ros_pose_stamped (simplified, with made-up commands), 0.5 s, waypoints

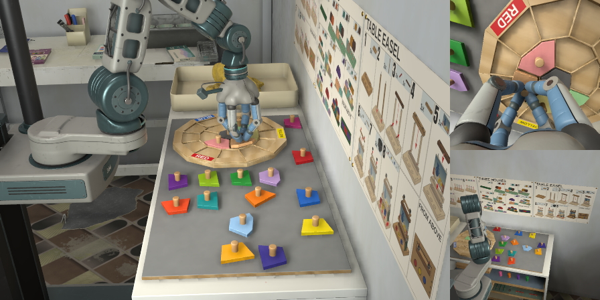R 506 115 53, 6 -5 -100, 39 92 -3, 7, tips 0 -15 156, 14 0 156, 0 12 157, -13 0 157. Base. Camera 490 -1137 655, -2 89 -46, 100 1 -3
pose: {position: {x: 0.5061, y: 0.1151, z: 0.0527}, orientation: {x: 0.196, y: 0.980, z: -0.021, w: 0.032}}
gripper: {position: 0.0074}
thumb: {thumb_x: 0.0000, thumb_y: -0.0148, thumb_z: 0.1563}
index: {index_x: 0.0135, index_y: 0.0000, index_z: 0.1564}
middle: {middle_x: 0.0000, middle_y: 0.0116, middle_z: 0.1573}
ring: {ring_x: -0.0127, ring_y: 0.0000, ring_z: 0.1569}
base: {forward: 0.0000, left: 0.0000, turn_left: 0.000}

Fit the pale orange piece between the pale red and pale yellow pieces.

pose: {position: {x: 0.5052, y: 0.1182, z: 0.0461}, orientation: {x: 0.197, y: 0.980, z: 0.009, w: 0.010}}
gripper: {position: 0.0000}
thumb: {thumb_x: 0.0000, thumb_y: -0.0028, thumb_z: 0.1496}
index: {index_x: -0.0044, index_y: 0.0000, index_z: 0.1456}
middle: {middle_x: 0.0000, middle_y: -0.0090, middle_z: 0.1448}
ring: {ring_x: 0.0066, ring_y: 0.0000, ring_z: 0.1452}
base: {forward: 0.0002, left: 0.0000, turn_left: 0.000}
